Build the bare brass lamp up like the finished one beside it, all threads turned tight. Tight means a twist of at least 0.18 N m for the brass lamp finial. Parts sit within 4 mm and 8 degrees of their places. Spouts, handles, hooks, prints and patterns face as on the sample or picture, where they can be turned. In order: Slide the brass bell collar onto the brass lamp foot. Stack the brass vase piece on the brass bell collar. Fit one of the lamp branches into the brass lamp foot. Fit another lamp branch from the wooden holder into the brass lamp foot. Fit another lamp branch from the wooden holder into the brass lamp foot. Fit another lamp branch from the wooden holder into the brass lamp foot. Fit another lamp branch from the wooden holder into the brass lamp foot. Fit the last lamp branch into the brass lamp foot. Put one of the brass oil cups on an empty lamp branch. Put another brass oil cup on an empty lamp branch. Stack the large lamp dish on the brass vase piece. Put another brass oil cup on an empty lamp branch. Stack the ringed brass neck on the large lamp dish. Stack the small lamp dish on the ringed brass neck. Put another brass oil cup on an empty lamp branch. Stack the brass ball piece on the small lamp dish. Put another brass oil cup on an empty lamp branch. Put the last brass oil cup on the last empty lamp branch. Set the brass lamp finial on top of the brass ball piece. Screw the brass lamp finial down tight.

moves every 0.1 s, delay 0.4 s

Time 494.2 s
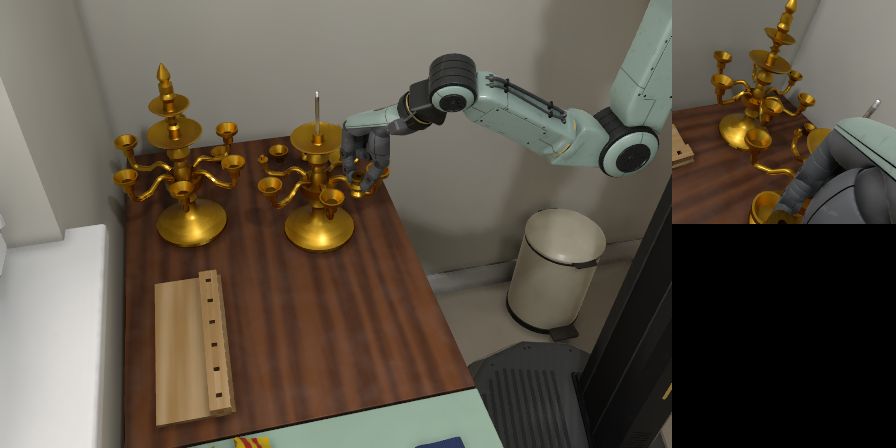C542 R510677489484598486431499573004t520538648i522570650m508554576r487552567e618660488

R484471537
R484473538
R486478536
R488483532
R491490525
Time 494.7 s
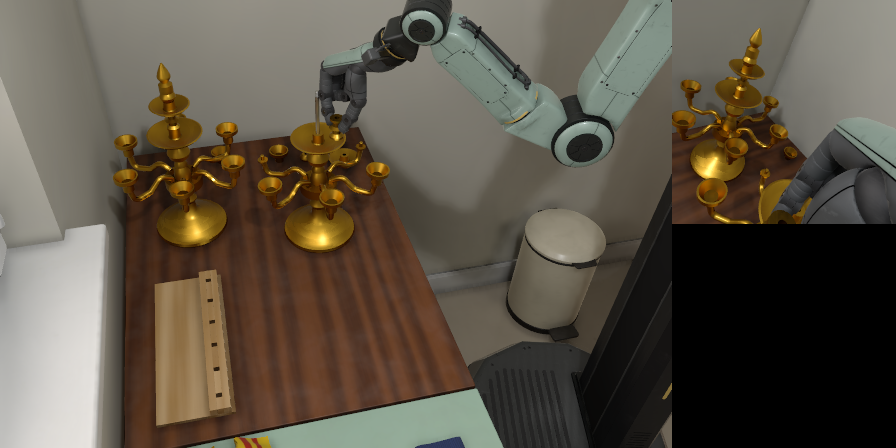C542 R500659509484598486431499573004t520538648i522570650m508554576r487552567e600655493

R494497518
R497500510
R499500504
R500500501
hold
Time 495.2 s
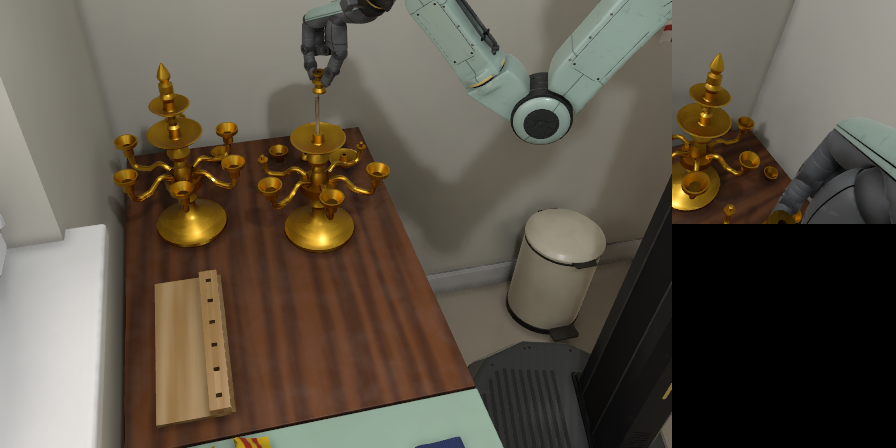C542 R493650526484598486431499573004t520538648i522570650m508554576r487552567e589651500

hold
R500502498502500499500
R500504497504500498500
R500504497
R500503499
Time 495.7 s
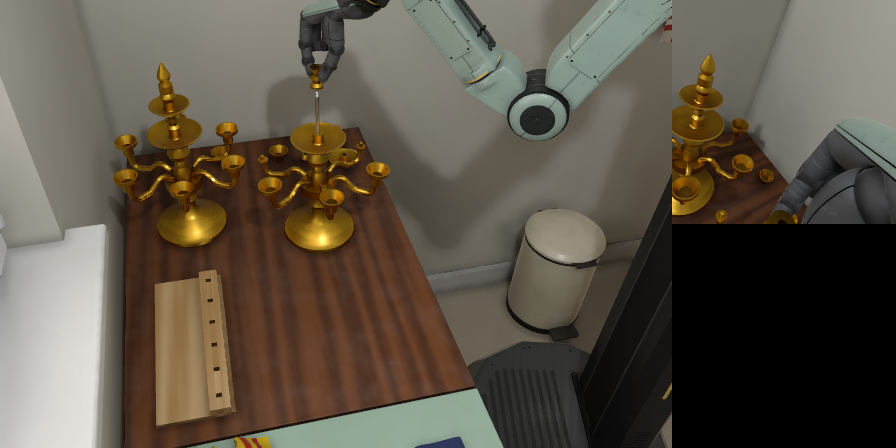C542 R493650528484598487431499573004t520538648i522570650m508554576r487552567e589651500

R500503500
R500503501
R500504500
R500506500
R500509499
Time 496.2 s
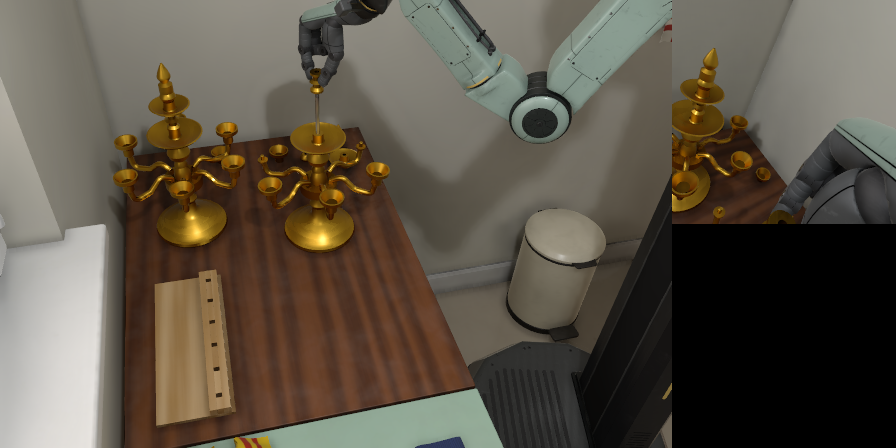C542 R493652528486598490431497573004t520538648i522570650m508554576r487552567e590651499

R500512500
R500516500
R501520500
R500525500
R500529500501500500500
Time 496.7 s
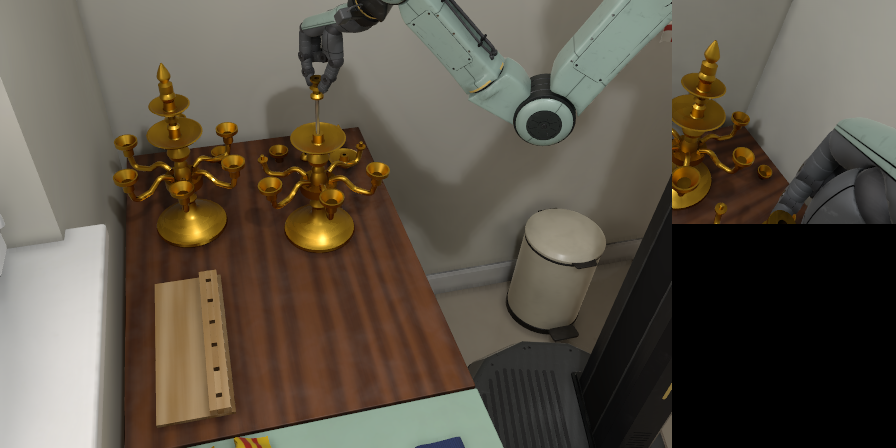C542 R492657528486598490431497573004t520538648i522570650m508554576r487552567e593652498

R501527499
R500521499
R500514500
R500510500
R500506500t502511497
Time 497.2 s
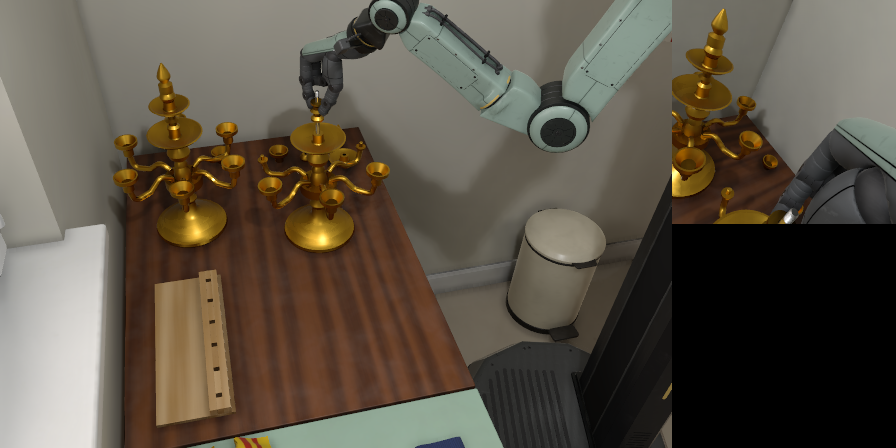C542 R493671528486599491431497572004t520538648i522570650m508554576r487552567e599655497

R500504500
hold
hold
hold
R500500500500499500500t501506499i501494498
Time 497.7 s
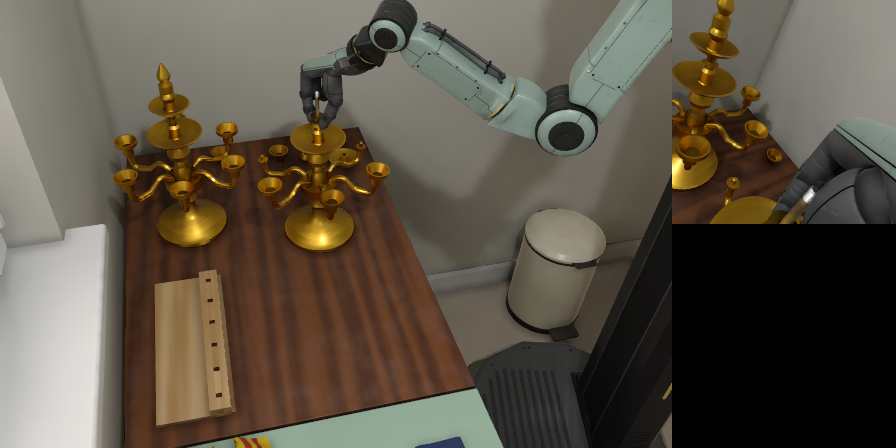C542 R492676528486599491431497573004t520538648i522570650m508554576r487552567e601656496

Rt500501500i500499500
Rt500499500i500501500
hold
R500500500500501500500t500499500i500501500
R501499500t500499500i500501500
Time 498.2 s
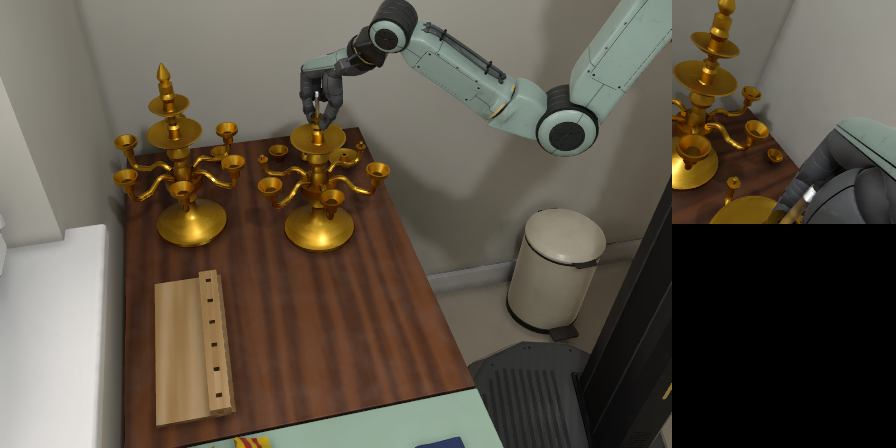C542 R493676528486599491431497572005t521538648i522570650m508554576r487552567e602656496

R502497501t500495500i499504500
R503496503t500490500i498512499m500498504r500498505
R506495509t499488500i497516499m500499509r500496508
R510496517t499488500i498514500m500501507r500497509
R513502526499499499500t499489500i499511500m500500504r500499507
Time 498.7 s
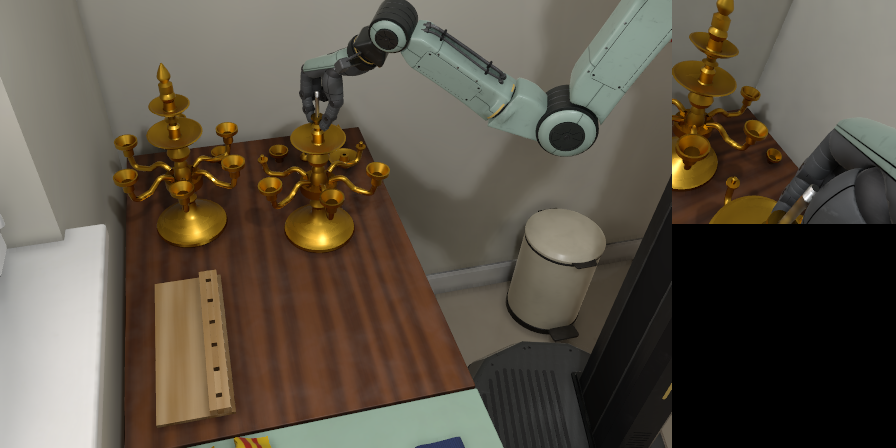C542 R493676528486599491431497573009t520535648i522573650m508554576r487552567e602656496

R514509533t500489500i500509500m500500503r500500505
R514517539t500489500i500510500m500499505
R513523541499500500500t500489500i500511500m500500505
R512527541t500489500i500511500
R510530541500500499500t500489500i500511500
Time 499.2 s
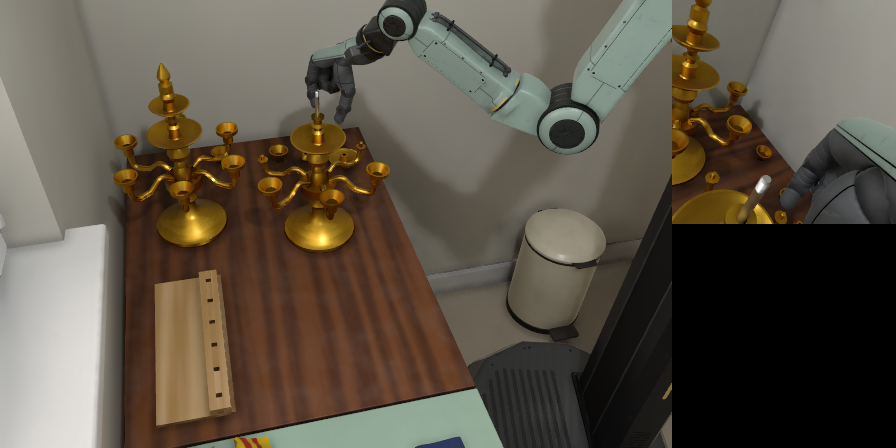C542 R498676539487599490431498572036t519517648i519593649m508552585r487549578e604656499

R509532539t500492500i500508500
R507534538t500496500
R506536536
R505537535500501501500t500501500
R504539533
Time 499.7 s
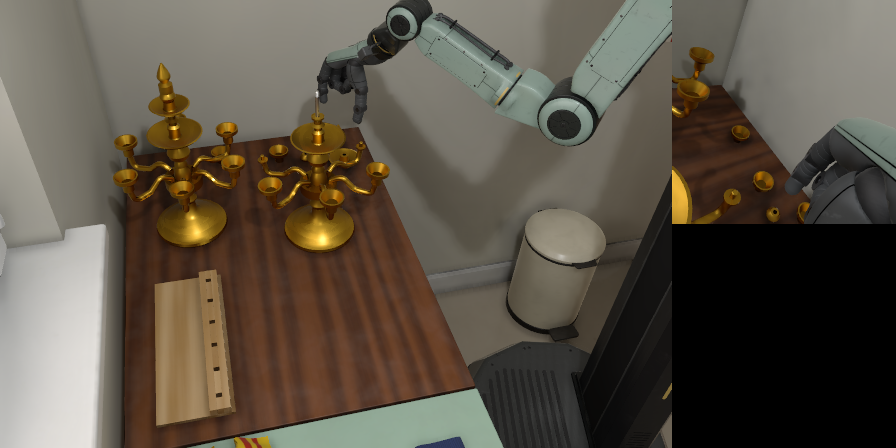C542 R504692562488599488430500572062t519500648i519610650m508552590r487548579e606656506

R502541531
R501542526
R501542522
R501541518
R500538512
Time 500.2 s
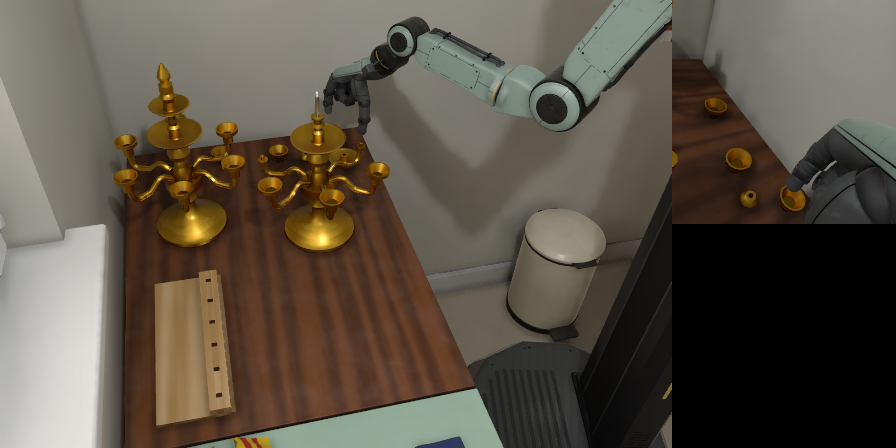C542 R506713581487598487431501572063t519500648i519612650m508552590r487548579e603653514

R500531507
R500523502
R499513500
R499506500
R499502500
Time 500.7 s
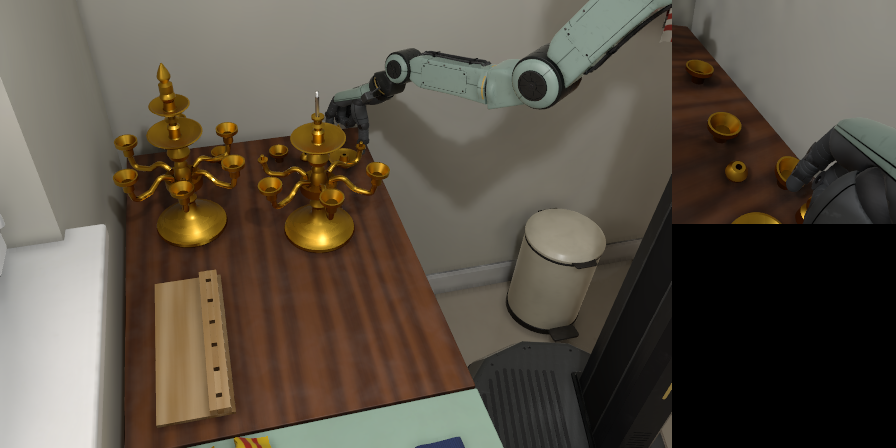C542 R507735590487598487431500572063t519500648i519612650m508552590r487548579e596648523

hold
hold
R500503499501500500500
R500507499
R500510499
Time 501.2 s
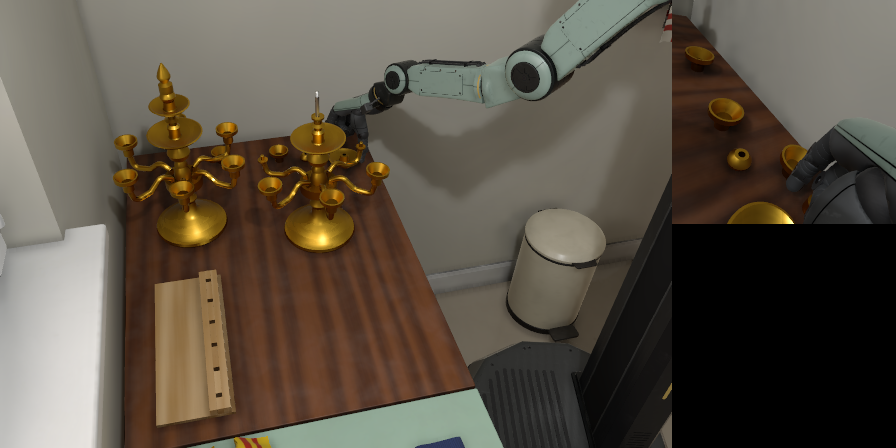C542 R506739590487598488431500572063t519500648i519612650m508552590r487548579e594646525

R500510500
R500510500
R500508500
R500505500
R500502500
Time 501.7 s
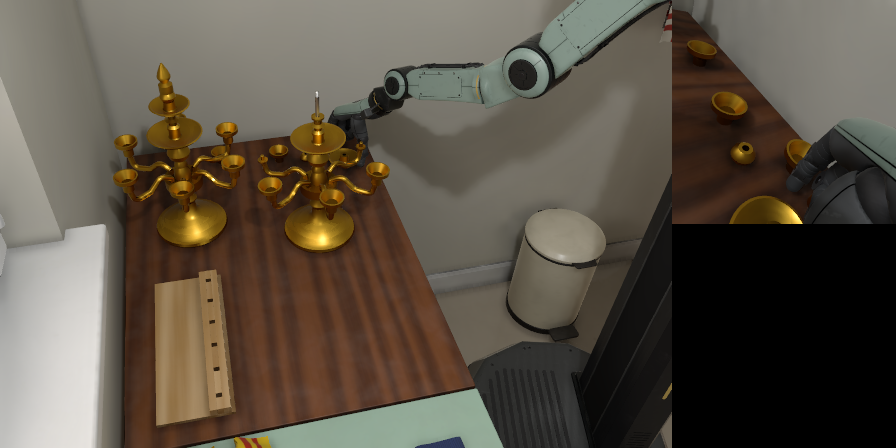C542 R507743590487599489431499572063t519500648i519612650m508552590r487548579e593645527

R500501500
hold
hold
hold
Rt500505500i500495500
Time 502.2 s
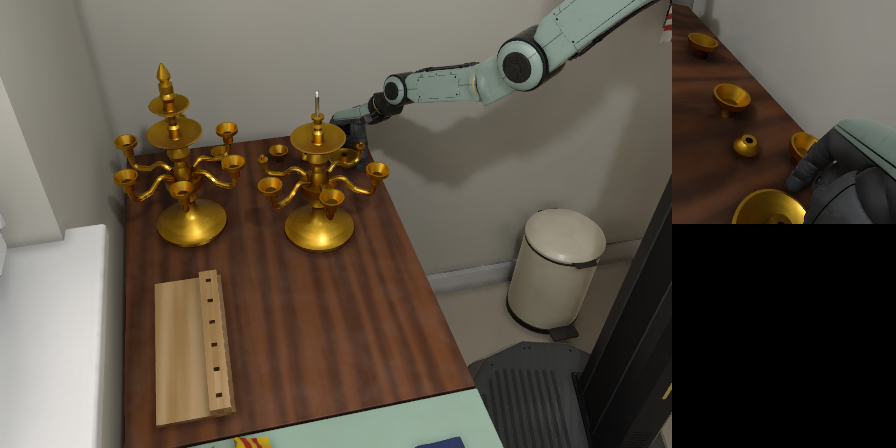C542 R507745590487599489431499572063t519500648i519612650m508552590r487548579e591643528

Rt500506500i500494500
Rt500506500i500494500
Rt500506500i500493500
Rt500506500i500494500
Rt500505500i500494500
Rt500501500i500498500
Rt501507500i501493500m500500498r500500499
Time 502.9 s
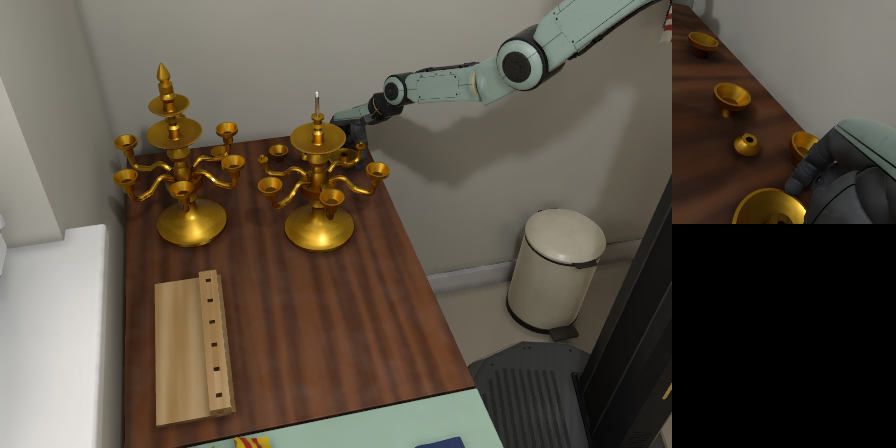C542 R506745590487599489431499572054t519506648i519605650m508552590r487548579e591643528

Rt501513500i502487500m500499496r500500496
Rt501517500i502484500
R500498500i501484499m500500496r500500496
R500496500t501517499i501483499m500500496r500500497
R500490500m500500496r500500497
R499482500m500500496r500501497
R500475499
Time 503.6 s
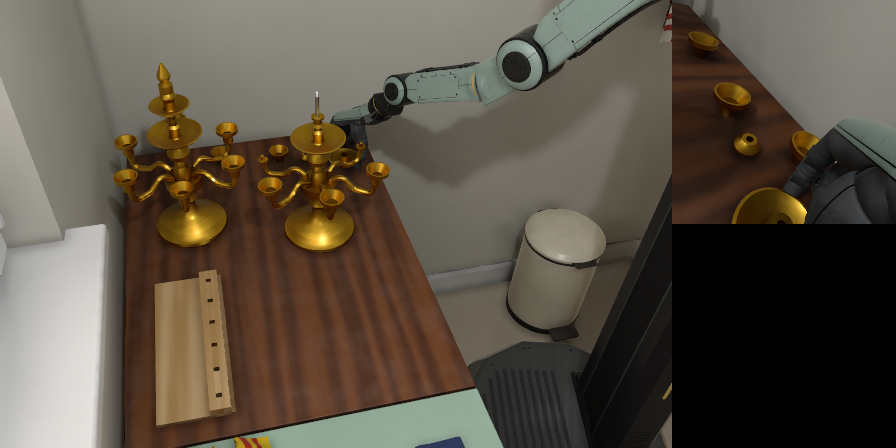C542 R507745590487599489431499572047t519510649i520600650m508552586r487549576e591643528

R500468497m500500496r500501497
R499463496
R498458493m500501497r500501497
R497454491
R496451488
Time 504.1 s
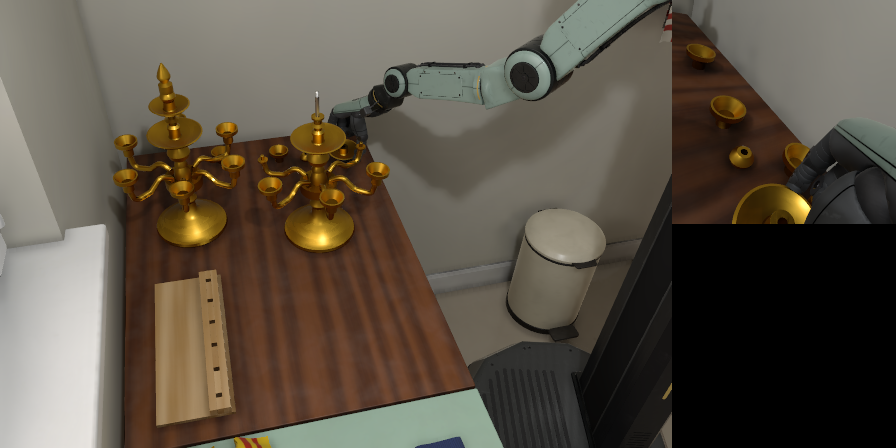C542 R507737590487599489431499572045t520511649i520598650m508552580r487549571e597649522

R495449485499500500500m500501499r500501499
R495449482
R494450480
R493451478
R493451475
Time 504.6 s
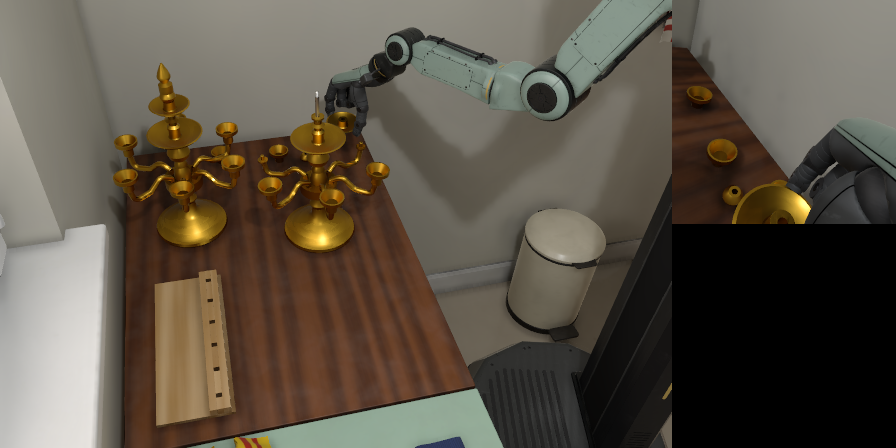C542 R505712585487599489431499572045t520511649i520598650m508553576r487551568e602653515

R493453473
R492455471
R491457469
R490458467
R490460464
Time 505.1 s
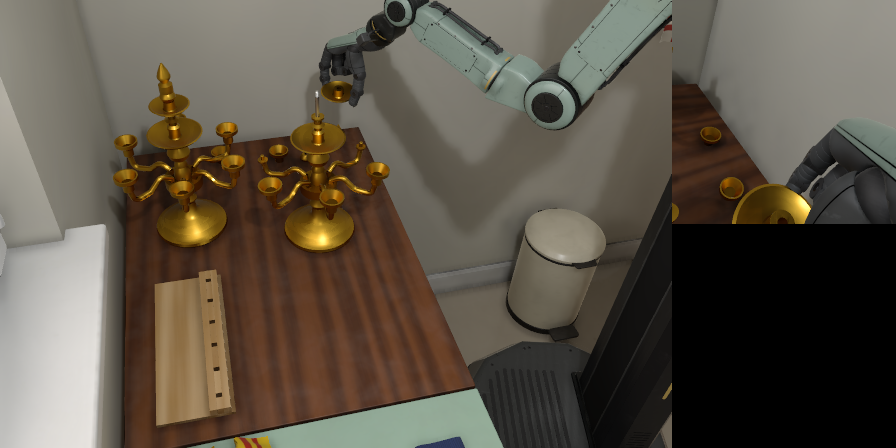C542 R502684573487598489431499573045t520511649i520598650m508554576r487551567e601653511

R490462461
R490466459
R489470457
R489478457
R489488459
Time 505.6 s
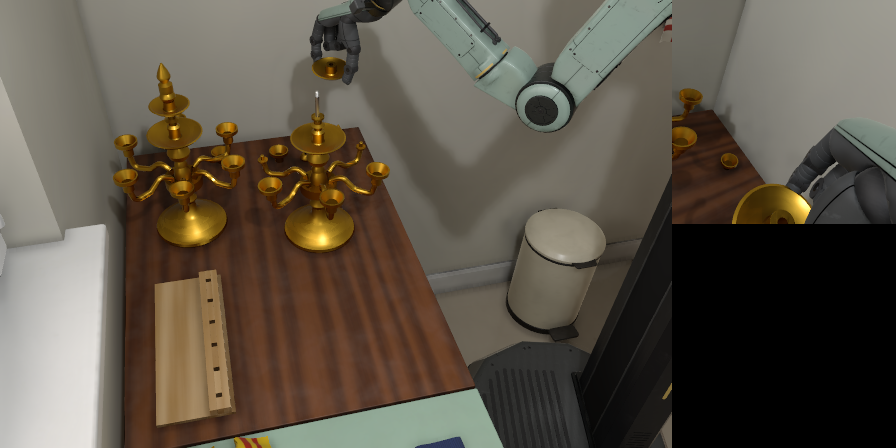C542 R498662554486598489431499573045t520511649i520598650m508554576r487551567e594652508

R492499470
R496508482
R498509491
R499505497
R500501499
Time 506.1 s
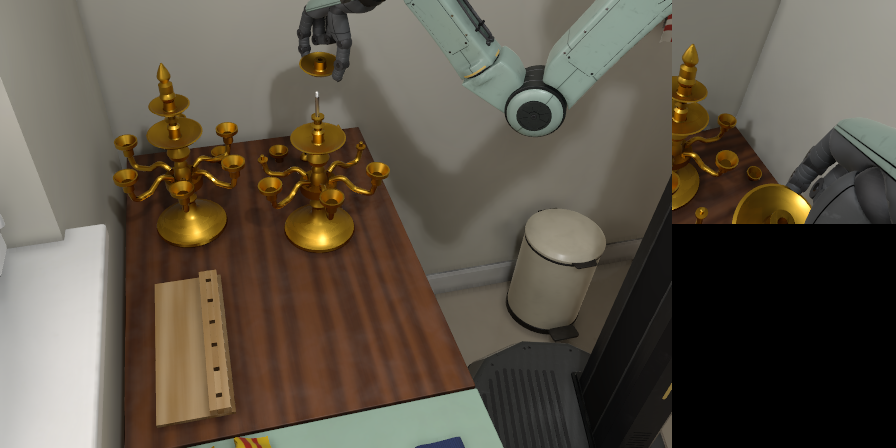C542 R493650531487599489431499572045t520511649i520598650m508554576r487551567e589650501

hold
hold
hold
R500501500498500500500
R501503501495500499500
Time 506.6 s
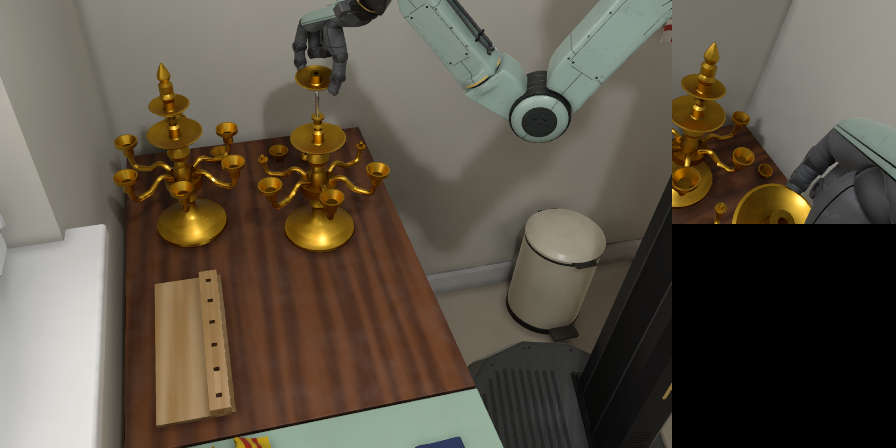C542 R493654528487598488431499572045t520511649i520598650m508554576r487551567e590651499

R501504501494500498500
R501505501495500498500
R500504500497500499500
R500502500
R501502500
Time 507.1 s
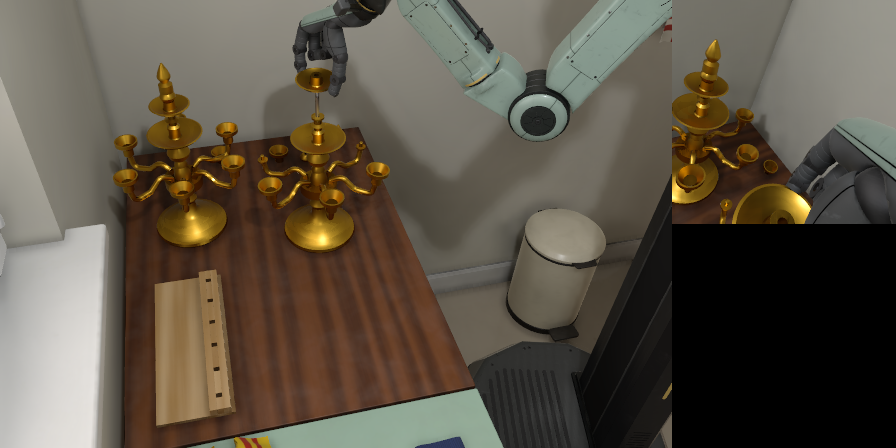C542 R493655528489598483431505572045t520511649i520598650m508554576r487551567e589651501

R501504500
R500505500
R500507500
R500510500
R500513500
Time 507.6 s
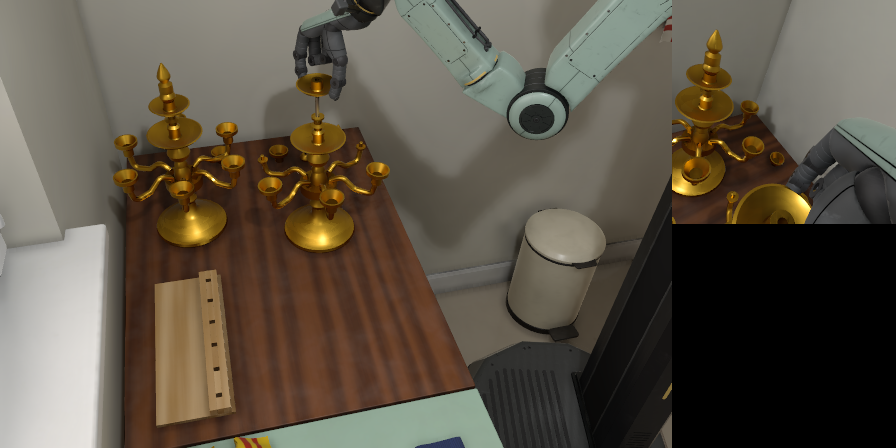C542 R493657528490597480431507572045t520511649i520598650m508554576r487551567e590651501

R501517500
R501519500
R501517500
R500511500
R500507500
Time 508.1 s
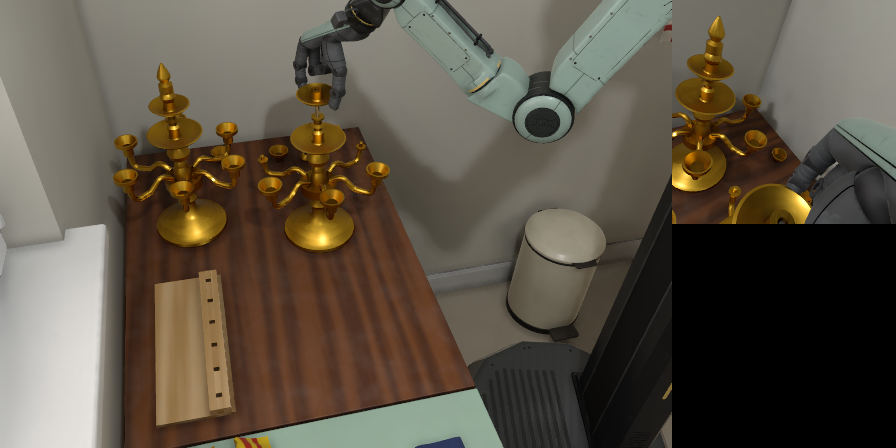C542 R493664528490597480431507572045t520511649i520598650m508554576r487551567e593652500

R500504500
hold
hold
hold
hold
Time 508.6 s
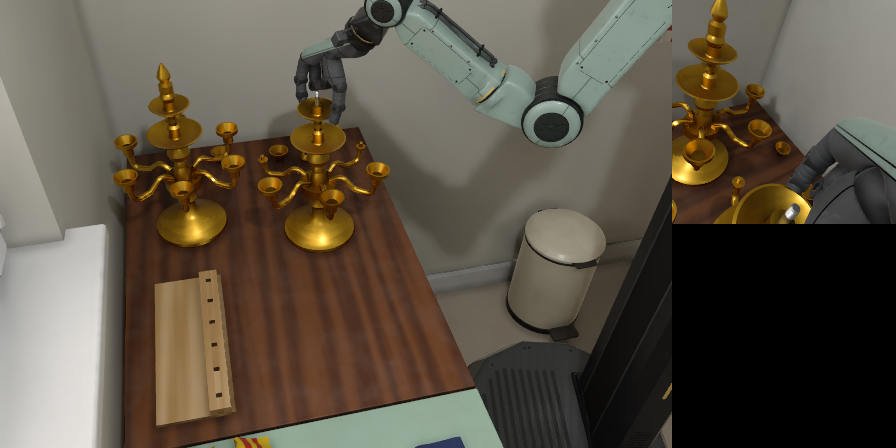C542 R493671528490597480431507572045t520511649i520598650m508554576r487551567e596654499

R501500500500499500500t500512499i501489499
Rt500504500i500496500
R500499500t500499500i500501500
R500498500500501500500
R501497501i500501500
R502495502t500499500
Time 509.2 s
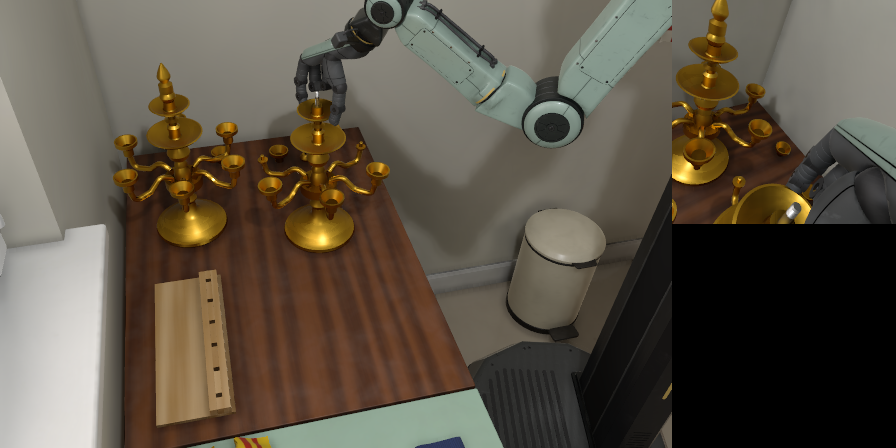C542 R493671528490597480430507571046t519511649i520598650m508554576r487551567e596654499

R502489502500499500500t500497500i500503500
R501482500500498500500t500494500i500508500m500499504r500499503
R495477496501496500500t500492500i500511500m500499507r500497507
R489473491501495501500t500493500m500500507r500497508
R486470488501494501500t500497500m500500507r500498507
